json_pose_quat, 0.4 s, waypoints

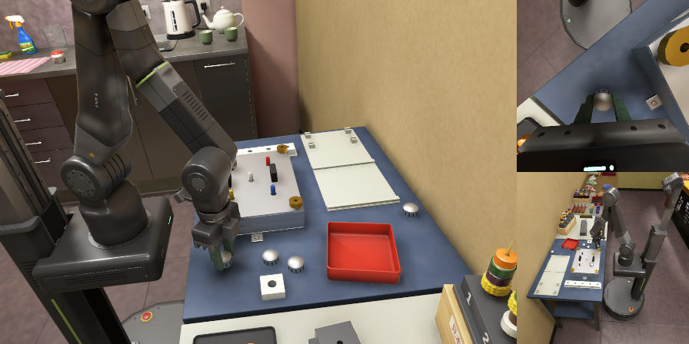R 342 -179 26, 0 0 -100, 52 86 0, 34. Base. Camera 438 -750 608, 0 84 -54, 99 -7 -10
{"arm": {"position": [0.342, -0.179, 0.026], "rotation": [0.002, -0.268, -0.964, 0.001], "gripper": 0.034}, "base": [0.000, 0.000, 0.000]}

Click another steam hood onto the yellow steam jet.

{"arm": {"position": [0.346, -0.156, 0.103], "gripper": 0.025}}
